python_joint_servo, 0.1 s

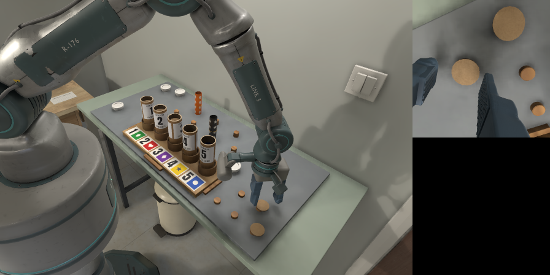R joints 24 51 100 0 29 -93, 543 -223 55, -1 0 -100, -94 35 1, 54. Torso joints 326. Base. Camera 191 -571 667, 35 69 -63, 90 -43 3
arm.servo_j([0.411, 0.896, 1.743, 0.002, 0.505, -1.631])
arm.gripper.move(0.054)
torso.move(0.326)
base.move(0.000, 0.000, 0.000)

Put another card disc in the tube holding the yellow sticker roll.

arm.servo_j([0.412, 0.914, 1.738, 0.003, 0.493, -1.632])
